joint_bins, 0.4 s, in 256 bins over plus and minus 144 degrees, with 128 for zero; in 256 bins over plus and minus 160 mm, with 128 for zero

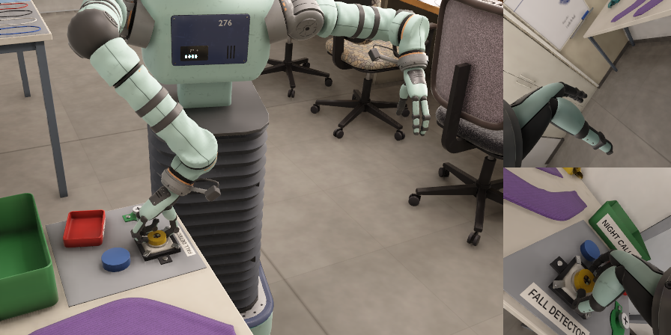R joints 108 31 -124 91 -120 89 -50, 509 -166 14, 0 0 -100, 26 -96 0, 19, tips 13 17 91, 14 61 91, 5 36 59. L joints -16 78 35 131 96 -85 56, 381 411 181, 0 0 -100, -100 0 0, 81, tips 13 10 103, 18 -89 104, 3 -89 105. Torso joints 222. Base. Camera 1423 -189 718, -84 20 -51, 21 98 4

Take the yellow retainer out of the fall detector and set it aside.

129 128 128 129 128 129 128 13 128 129 127 128 126 126 128 128 126 128 128 128 128 128 128 128 255 128 128 128 128 128 128 128 128 128 128 128 128 128
